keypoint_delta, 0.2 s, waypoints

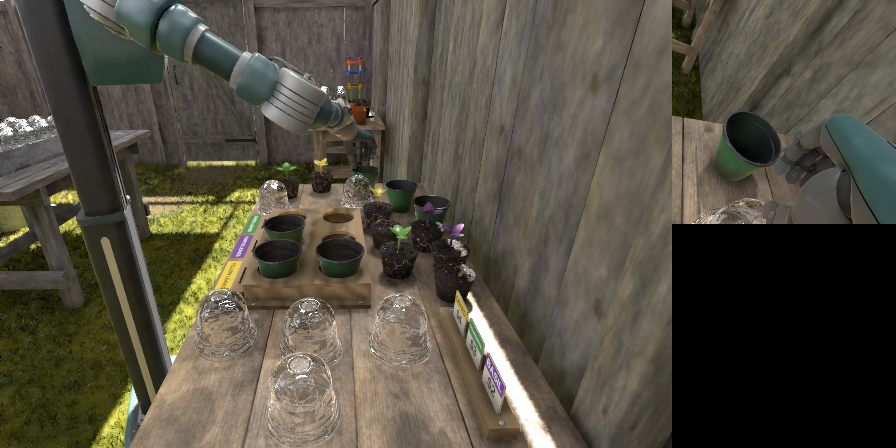R 64 329 1167, 12 97 22, 53 -24 81, 23, tips 15 28 125, 21 66 125, 4 66 125, -12 66 121, -28 68 109. Base. Camera 470, 0 43 90, 100 1 0

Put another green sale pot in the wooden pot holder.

R499507538503500501499502493t500500500i500499500m500500500r500500500l500500500
